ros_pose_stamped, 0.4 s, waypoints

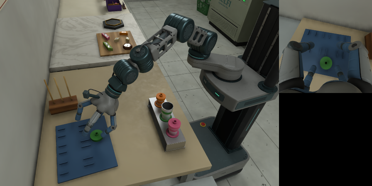R 807 124 93, 60 10 -80, -44 -79 -43, 99, tips 0 -59 158, 59 0 158, 0 59 158, -59 0 157. Base. Camera 816 672 735, -27 -70 -67, -94 34 2
pose: {position: {x: 0.8070, y: 0.1243, z: 0.0933}, orientation: {x: -0.902, y: 0.290, z: -0.284, w: 0.146}}
gripper: {position: 0.0988}
thumb: {thumb_x: 0.0000, thumb_y: -0.0588, thumb_z: 0.1577}
index: {index_x: 0.0586, index_y: 0.0000, index_z: 0.1576}
middle: {middle_x: 0.0000, middle_y: 0.0589, middle_z: 0.1576}
ring: {ring_x: -0.0587, ring_y: 0.0000, ring_z: 0.1574}
base: {forward: 0.0000, left: 0.0000, turn_left: 0.000}

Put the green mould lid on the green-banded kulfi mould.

pose: {position: {x: 0.8168, y: 0.1236, z: 0.0604}, orientation: {x: -0.900, y: 0.289, z: -0.291, w: 0.149}}
gripper: {position: 0.0987}
thumb: {thumb_x: 0.0000, thumb_y: -0.0591, thumb_z: 0.1577}
index: {index_x: 0.0590, index_y: 0.0000, index_z: 0.1576}
middle: {middle_x: 0.0000, middle_y: 0.0588, middle_z: 0.1576}
ring: {ring_x: -0.0585, ring_y: 0.0000, ring_z: 0.1575}
base: {forward: 0.0001, left: 0.0000, turn_left: 0.000}
